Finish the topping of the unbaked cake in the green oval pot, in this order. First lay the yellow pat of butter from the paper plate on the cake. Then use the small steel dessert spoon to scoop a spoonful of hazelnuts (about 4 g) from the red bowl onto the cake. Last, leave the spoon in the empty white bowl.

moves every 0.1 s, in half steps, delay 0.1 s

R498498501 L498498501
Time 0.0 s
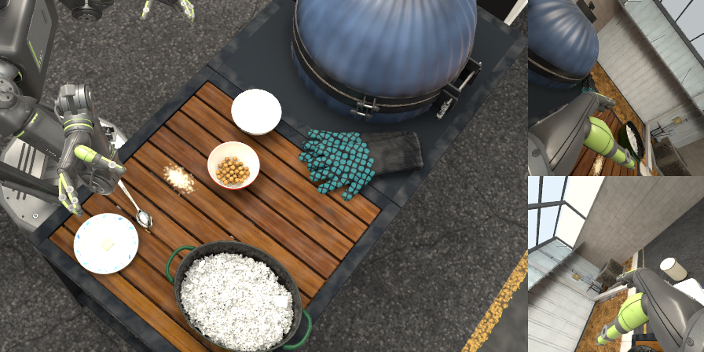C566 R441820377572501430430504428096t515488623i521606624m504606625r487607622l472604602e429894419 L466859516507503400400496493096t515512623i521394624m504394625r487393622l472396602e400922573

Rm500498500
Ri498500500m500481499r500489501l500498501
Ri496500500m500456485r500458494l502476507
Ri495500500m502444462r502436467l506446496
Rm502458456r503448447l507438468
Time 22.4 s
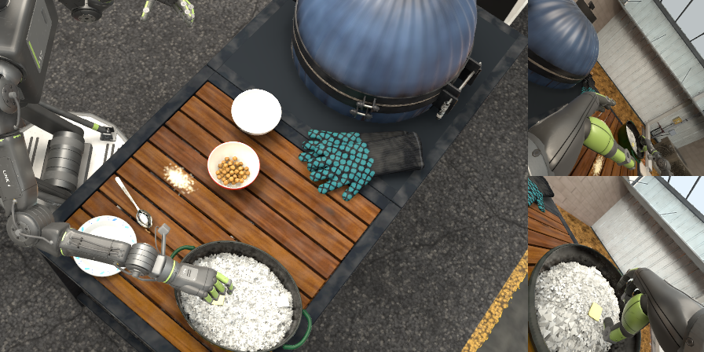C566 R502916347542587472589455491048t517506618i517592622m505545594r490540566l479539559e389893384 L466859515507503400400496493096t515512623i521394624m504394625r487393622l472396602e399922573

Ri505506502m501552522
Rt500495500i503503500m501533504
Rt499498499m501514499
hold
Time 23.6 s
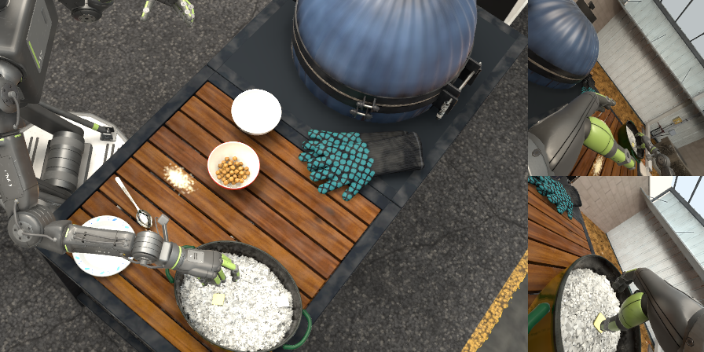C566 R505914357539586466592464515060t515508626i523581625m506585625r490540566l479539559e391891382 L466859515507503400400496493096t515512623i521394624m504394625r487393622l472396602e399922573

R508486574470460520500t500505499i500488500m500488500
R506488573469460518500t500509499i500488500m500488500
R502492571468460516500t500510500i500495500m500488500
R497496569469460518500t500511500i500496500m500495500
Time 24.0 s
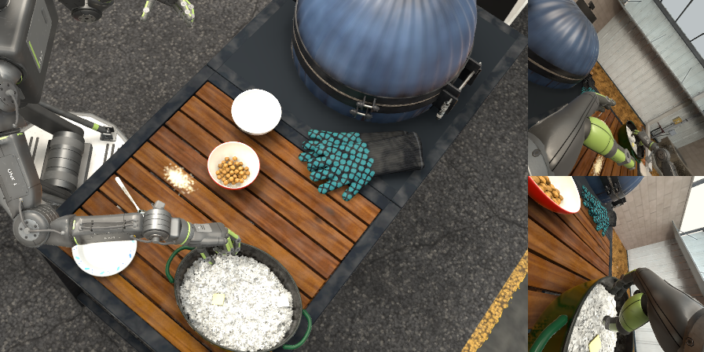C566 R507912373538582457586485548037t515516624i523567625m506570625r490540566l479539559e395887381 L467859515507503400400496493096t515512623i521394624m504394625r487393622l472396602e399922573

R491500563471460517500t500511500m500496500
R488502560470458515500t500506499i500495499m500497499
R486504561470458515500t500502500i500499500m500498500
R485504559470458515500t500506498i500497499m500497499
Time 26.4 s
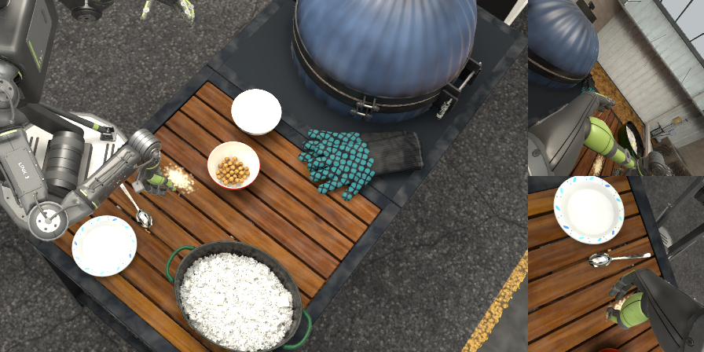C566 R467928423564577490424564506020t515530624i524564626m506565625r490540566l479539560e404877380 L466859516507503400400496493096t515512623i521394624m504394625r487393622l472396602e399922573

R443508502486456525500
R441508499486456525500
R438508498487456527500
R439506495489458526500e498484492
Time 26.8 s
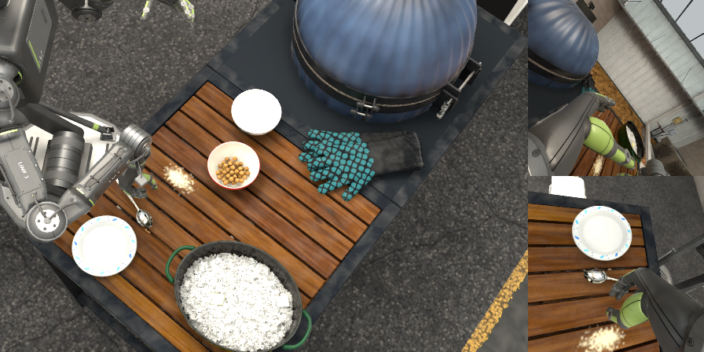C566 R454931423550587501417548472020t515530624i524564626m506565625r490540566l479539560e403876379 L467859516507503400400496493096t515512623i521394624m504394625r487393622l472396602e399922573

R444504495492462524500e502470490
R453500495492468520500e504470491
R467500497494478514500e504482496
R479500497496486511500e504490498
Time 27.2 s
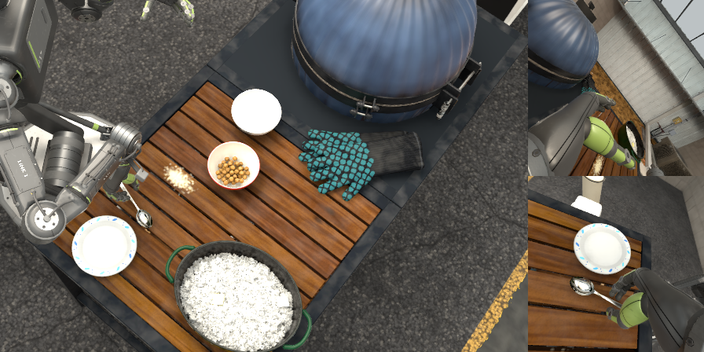C566 R442933423534594506421532447020t515530624i524564626m506565625r490540566l479539560e403871377 L466859516507503400400496493096t515512623i521394624m504394625r487393622l472396602e399922573

hold
hold
hold
R499516507
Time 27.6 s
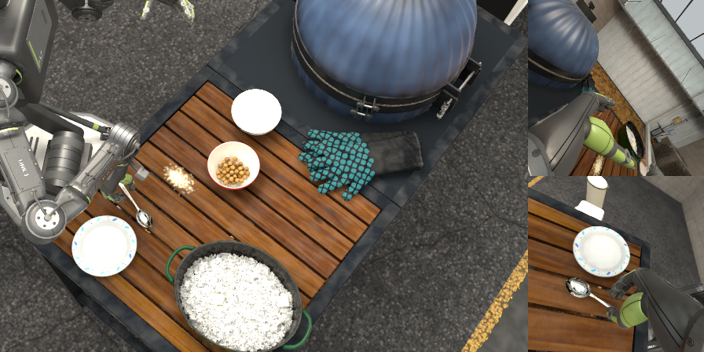C566 R440933422531595507423529443020t515530624i524564626m506565625r490540566l479539560e403870377 L466859516507503400400496493096t515512623i521394624m504394625r487393622l472396602e400922573

R500534513
R502536513
R502530508
R500524504
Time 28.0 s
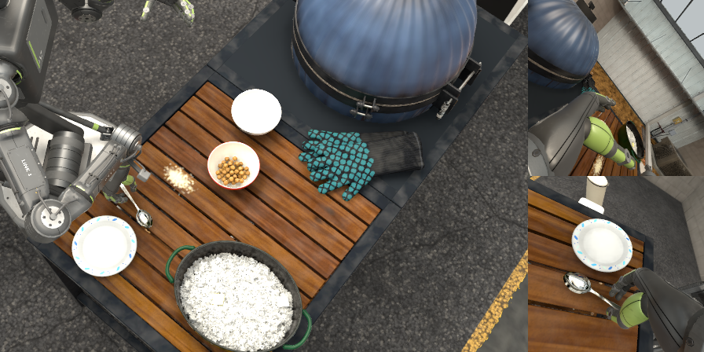C566 R441939424530595506423529444020t515530624i524564626m506565625r490540566l479539560e404873379 L466859516507503400400496493096t515512623i521394624m504394625r487393622l472396602e400922573

R497520504
R496512502
R498502501
Ri500501500
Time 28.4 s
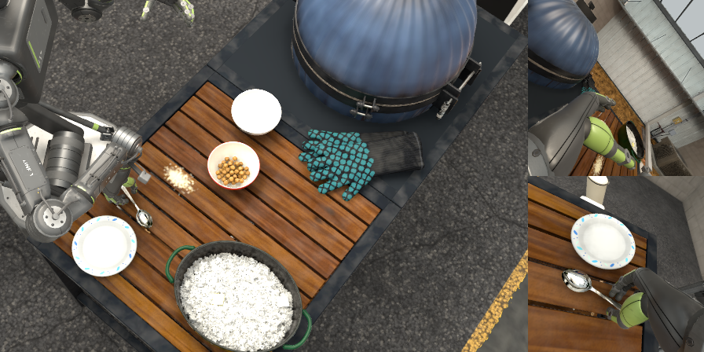C566 R441943424531595506423529444019t515530624i524563626m506563625r490540566l479539560e405875380 L466859516507503400400496493096t515512623i521394624m504394625r487393622l472396602e400922573

Ri500502500
Rt500505500i500495500m500497501
R501504502
R501506502i500495500m500496501
R501506502t500504500i500494500m500497501
R501506502t500504500i500495500m500497501
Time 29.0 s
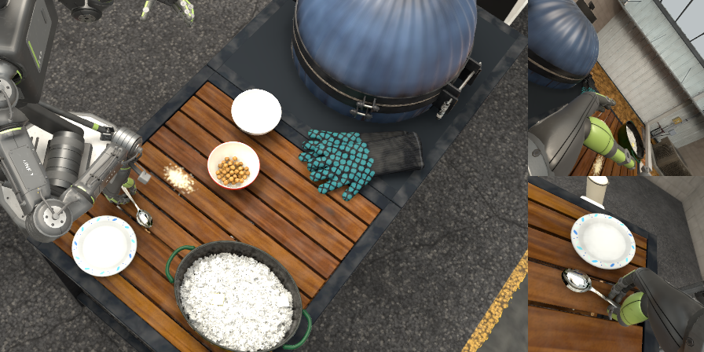C566 R441943424530595506423528444009t515534624i524558625m506559624r490540566l479539560e405875380 L466859516507503400400496493096t515512623i521394624m504394625r487393622l472396602e400922573

Rt500502500i500495500m500497501
Ri500499500m500502501
Rt501513496i499496498m500498499r500500499l500500499
Rt502524490i498492496m500494496r500500497l501500497
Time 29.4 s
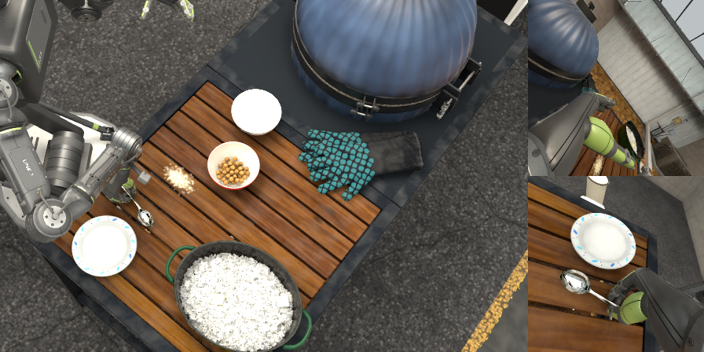C566 R441944424531595506423529444005t515534625i524553626m506554624r490540566l479539560e405875380 L466859516507503400400496493096t515512623i521394624m504394625r487393622l472396602e400922573

Rt504531486i497487494m499490495
Rm499490495r500500497
R498504501t503528487m499489494r500500497l501500497
hold
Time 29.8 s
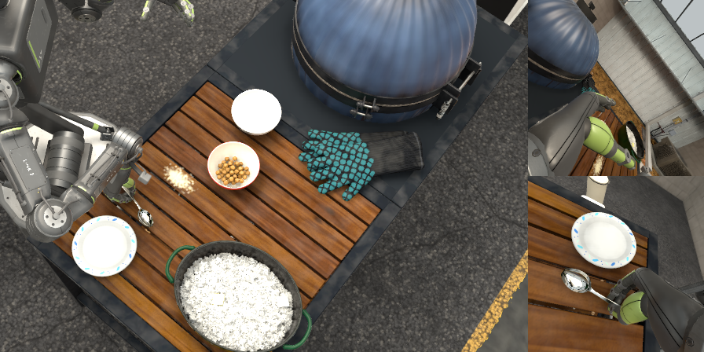C566 R441944425531595507423529444001t515537624i524552625m506554624r490540563l479539557e405875380 L466859516507503400400496493096t515512623i521394624m504394625r487393622l472396602e400922573

Rm499490495r500500497
Rt504528487m499491496r500501497l500500498
Rt504531485i496488495m499490496l500500498
Rt505534483i496487494m499489495r500501497
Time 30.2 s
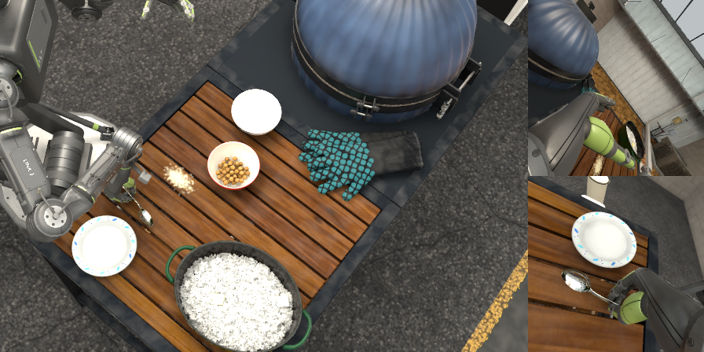C566 R441944425531595507423529444000t515537624i524551624m506553623r490540560l479539554e405875380 L466859516507503400400496493096t515512623i521394624m504394625r487393622l472396602e400922573

Rt505534482l500501498
Rr500501498
Rt505535482
Rr499501499l500501499
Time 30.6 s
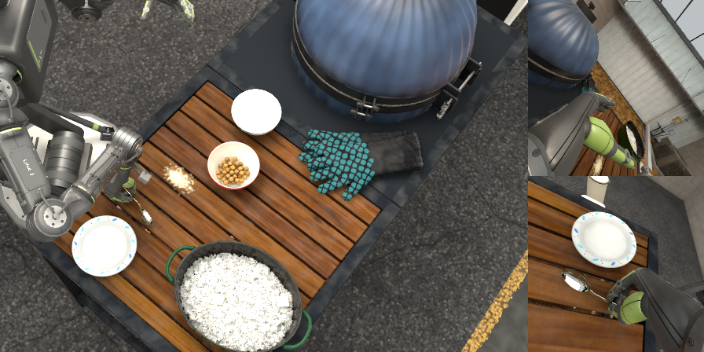C566 R441944425531595507423530444000t515537624i526549624m505552622r490541557l479540552e405875380 L466859516507503400400496493096t515512623i521394624m504394625r487393622l472396602e400922573

Rr499502499
R496500497t505531485i494490495m500492496l500501500
R496486497t504526488i495492496m500494498l500501500
R497466499t504523491i496493497m500496499
R506446504503502496500t503519492i498494497m500498499
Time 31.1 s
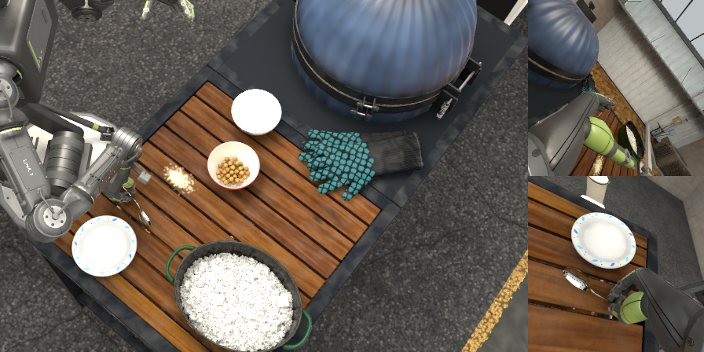C566 R441943424531595507423529444000t515538624i524550624m506551622r490543556l478541551e405875379 L466859516507503400400496493096t515512623i521394624m504394625r487393622l472396602e400922573

R517440507508506494500t503517494i498495498m500498500
R538452517516514487500t503516494m500499500
R555468524524520481500t502514495
R568472528530524476500t502513496
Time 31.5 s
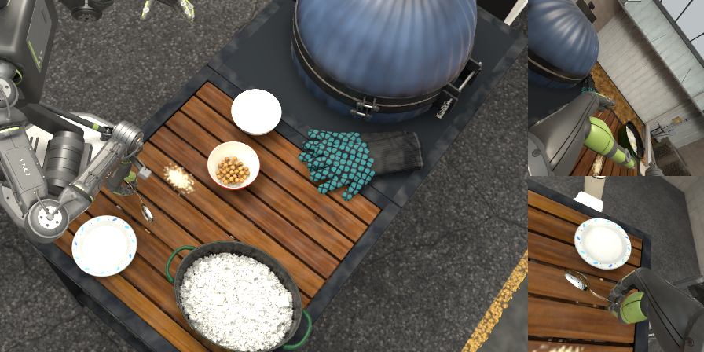C566 R445932426536593511421537450000t515539624i523552625m506553624r490543556l478542551e405871378 L466859516507503400400496493096t515512623i521394624m504394625r487393622l472396602e400922573

R572470531535526476500t502512496
R568468533537528475500i499494498
R564466533537530477500t502511496
R559464533537530477500
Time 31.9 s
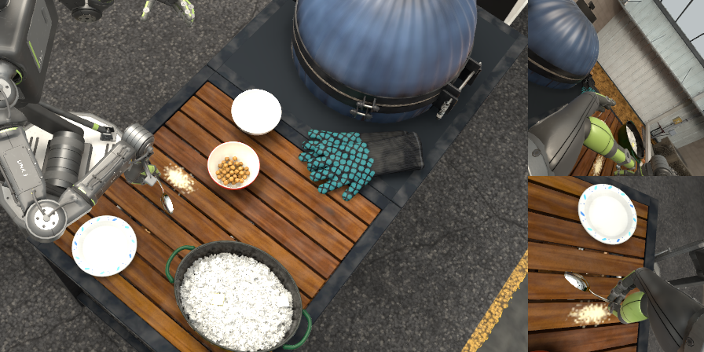C566 R462925433555580524423560478000t515539624i523552625m506553624r490543556l478542551e404870377 L467859516507503400400495493096t515512623i521394624m504394625r487393622l472396602e400922573

R556464535538528478500t502513496i498493498m500497499
R552462536541528479500
R549460536541528479500i498493497
R550460533539530480500e495504498
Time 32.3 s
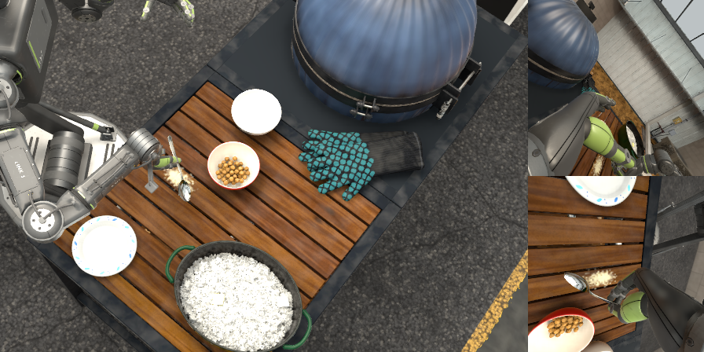C566 R476917441573561531433573514000t515539624i524552626m506553624r490543556l478542551e403871377 L467859516507503400400496493096t515512623i521394624m504394625r487393622l472396602e400922573

R552462532540530482500
R556464535541528484500
R557466534541528484500
R558472531541528484500
